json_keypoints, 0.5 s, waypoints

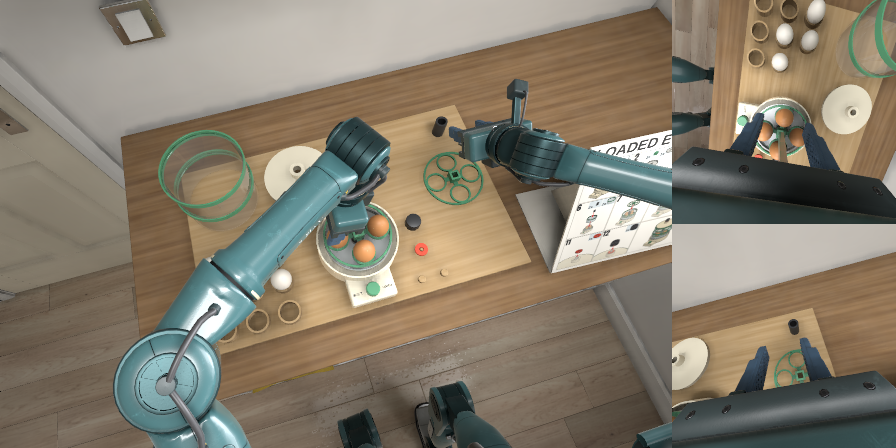R 649 -222 1043, 72 -1 -69, -1 -100 0, 44. L 524 90 1085, 2 20 -98, 100 -3 1, 55. Base. Camera 293 134 1682, 35 -8 -93, -28 -96 -2
{"right": {"points": [562.7, -221.3, 1126.2, 649.8, -190.1, 1043.2, 648.9, -254.4, 1043.0]}, "left": {"points": [522.6, 66.3, 1202.9, 561.7, 88.7, 1085.6, 487.0, 91.3, 1085.0]}, "base": [0.0, 0.0, 0.000]}

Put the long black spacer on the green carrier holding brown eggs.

{"right": {"points": [673.2, -214.0, 1029.4, 767.2, -213.4, 948.2, 745.2, -273.7, 947.7]}, "left": {"points": [491.2, 237.0, 1266.6, 541.2, 257.6, 1153.2, 472.7, 287.4, 1153.0]}}
